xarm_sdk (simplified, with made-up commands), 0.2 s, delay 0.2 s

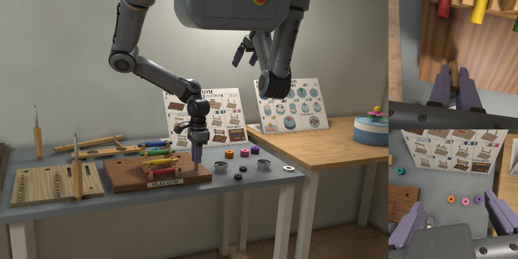R 409 -257 435, 47 17 -87, 34 -94 0, 94. L 220 11 79, 0 0 -100, 100 5 0, 15. Base. Camera -1145 481 615, 91 -30 -28, -31 -95 3
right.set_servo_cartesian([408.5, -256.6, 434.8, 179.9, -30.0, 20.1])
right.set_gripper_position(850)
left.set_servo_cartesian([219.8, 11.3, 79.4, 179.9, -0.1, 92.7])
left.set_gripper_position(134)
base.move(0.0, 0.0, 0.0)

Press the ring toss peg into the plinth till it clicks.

right.set_servo_cartesian([408.5, -256.7, 434.9, 179.8, -30.0, 20.1])
left.set_servo_cartesian([219.2, 12.1, 72.4, 179.9, -0.3, 93.2])
left.set_gripper_position(251)
base.move(0.0, -0.1, 0.0)
